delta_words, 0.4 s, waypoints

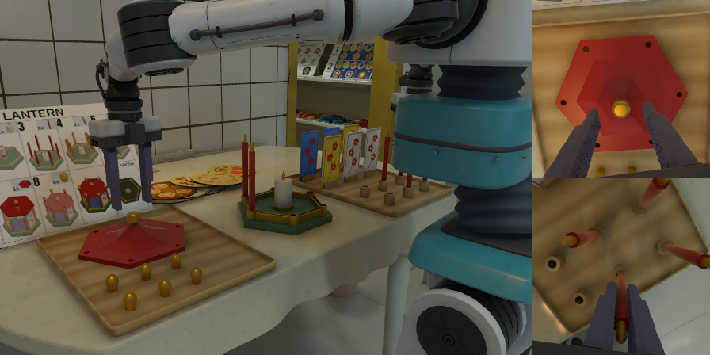R 401 263 1125, 0 100 0, 100 0 1, 13. L -271 289 815, 0 100 0, 70 0 72, 56. Base. Camera 391, 0 28 96, 100 -1 0

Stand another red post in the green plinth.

R left 28 up 27 near 18 tipaway 0 close 13 L right 0 B500500500
